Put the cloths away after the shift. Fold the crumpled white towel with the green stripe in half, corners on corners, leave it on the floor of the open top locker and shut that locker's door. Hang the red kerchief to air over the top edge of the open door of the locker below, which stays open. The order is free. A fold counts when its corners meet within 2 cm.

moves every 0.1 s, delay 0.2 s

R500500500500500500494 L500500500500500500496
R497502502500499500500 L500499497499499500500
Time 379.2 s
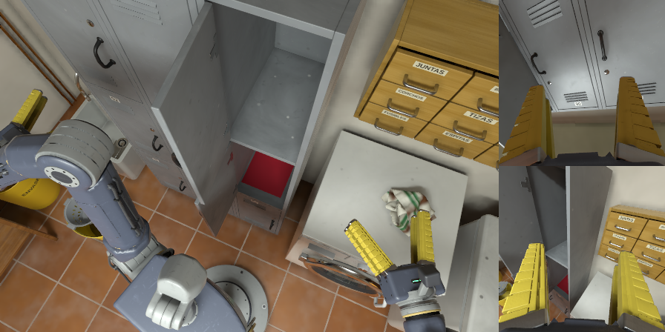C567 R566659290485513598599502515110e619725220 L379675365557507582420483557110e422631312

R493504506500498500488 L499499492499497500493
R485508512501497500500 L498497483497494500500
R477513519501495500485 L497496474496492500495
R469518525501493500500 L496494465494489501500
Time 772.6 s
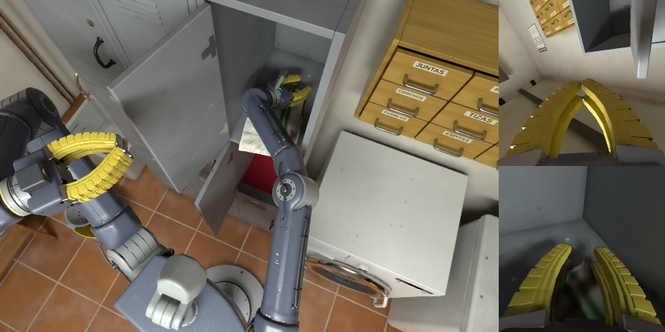C567 R546744434575536556559501419035e530711320 L449616308588496547454483587000e371660352

hold
R500500500500500500490
R500500500500500500490
R500500500500500500491
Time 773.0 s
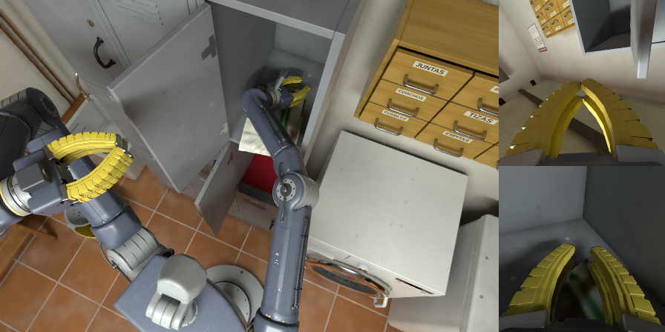C567 R546745434575537555559501419020e530711320 L449616308588496547454483587000e371660352

hold
hold
hold
R500500500500500500494
R500500500500500500494
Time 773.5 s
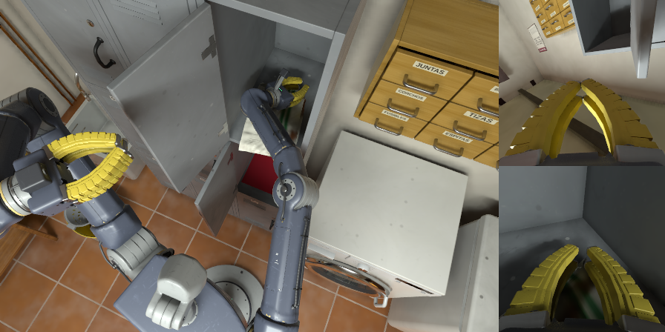C567 R546745434575537555559501419013e530711320 L449616308588496547454483587000e371660352

R500500500500500500493
hold
hold
hold
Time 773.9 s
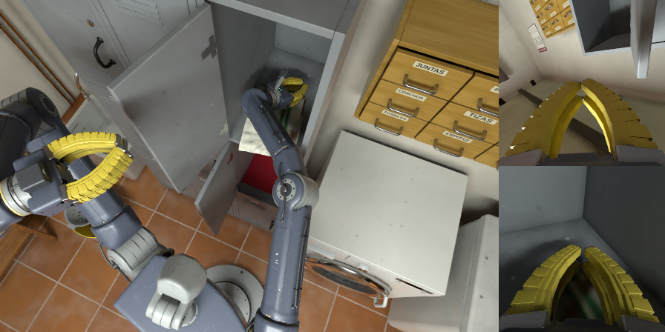C567 R546745434575537555559501419000e530711320 L449616308588496547454483587000e371660352

hold
R500494500500500500516
R500489500500500500530
R499491499
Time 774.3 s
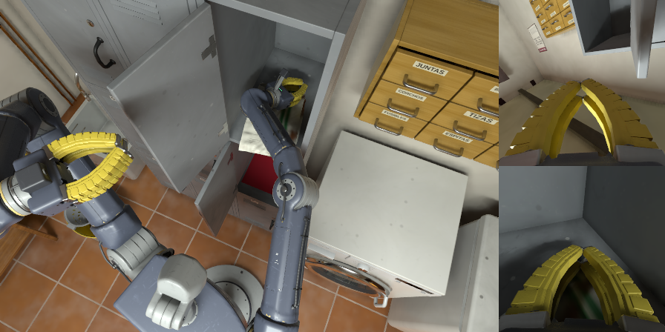C567 R546744434575537555559501419000e530710320 L449616308588496547454483587000e371660352

R498497498
R498502499
R499504500
R500507500
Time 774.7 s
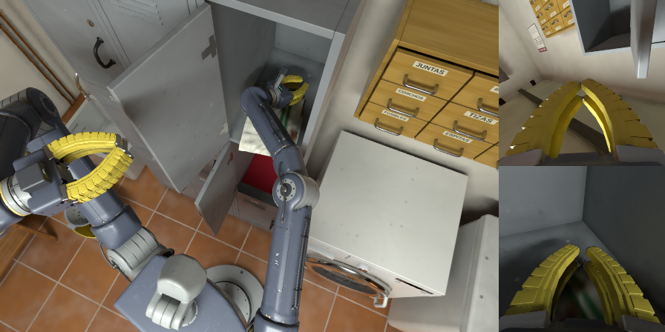C567 R546742433575536556559501419023e530709320 L449616308588496547454483587000e371660352

R500508500
hold
R500502500
hold
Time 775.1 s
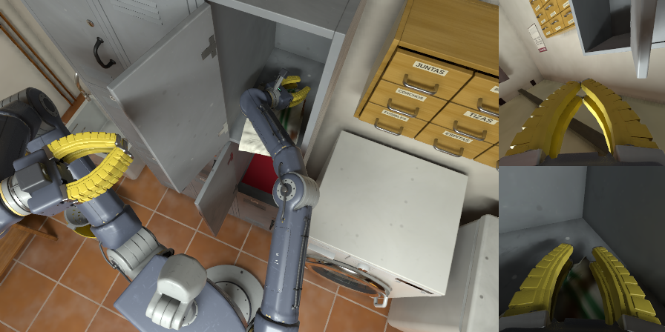C567 R545745433575537555559501419032e530710320 L449616308588496547454483587000e371660352

hold
R498500499
R497499498
hold
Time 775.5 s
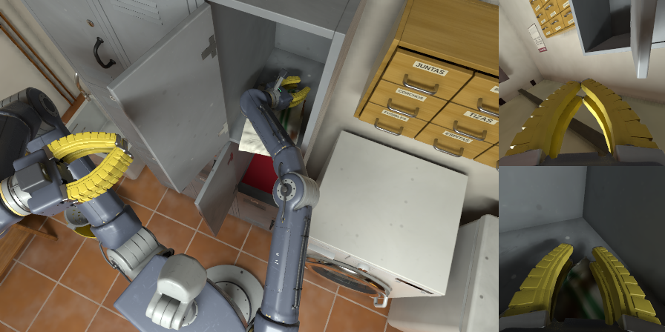C567 R545745433575537555559501419032e530710320 L449616308588496547454483587000e371660352

hold
R500500500
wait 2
R500501500
R500503500
R500504500
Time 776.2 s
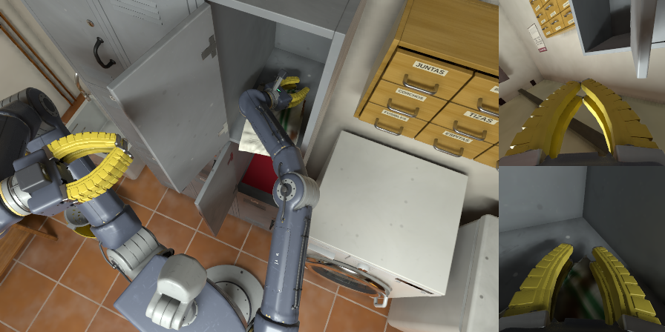C567 R545744433575537555559501419032e530709320 L449616308588496547454483587000e371660352

R500503500
R500503500
R500503500500500500490
R500503500500500500490
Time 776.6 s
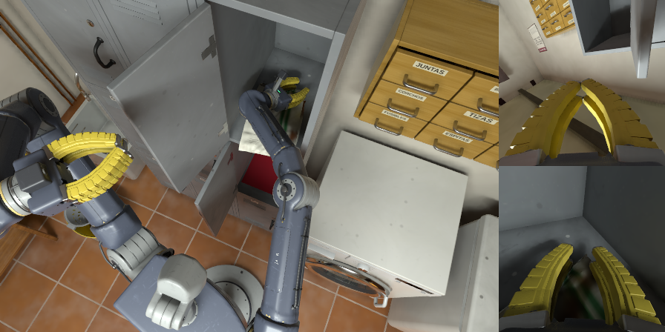C567 R545745433575536556559501419032e530710320 L449616308588496547454483587000e371660352

R500503500500500501490
R500503500500500501490
R499502501500500501490
R499502501
